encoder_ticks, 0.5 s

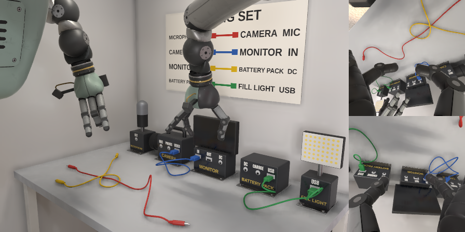R joints 91 17 -101 75 -70 -9 52, 666 -81 173, 27 2 -96, -9 100 0, 70, tips 0 -44 145, 23 103 129, 0 43 147, -23 103 129. L joints 103 46 -114 114 -59 -2 16, 525 173 194, 17 -19 -97, 77 64 1, 29, tips 0 24 129, 23 -99 132, 0 -22 131, -23 -103 129. Torso joints 862. Base. Camera -122 -460 395, 84 51 -20, 52 -85 0
3082,2244,893,2896,1254,1950,2639,70,0,-44,145,23,103,129,0,43,147,-23,103,129,3225,2571,751,3342,1378,2025,2229,29,0,24,129,23,-99,132,0,-22,131,-23,-103,129,862,0,0,2048

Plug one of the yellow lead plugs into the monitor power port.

3083,2244,894,2898,1253,1949,2641,70,0,-45,145,23,103,129,0,43,147,-23,102,130,3225,2572,751,3343,1378,2024,2229,28,0,24,129,23,-103,128,0,-23,131,-23,-103,129,862,28,-53,2215
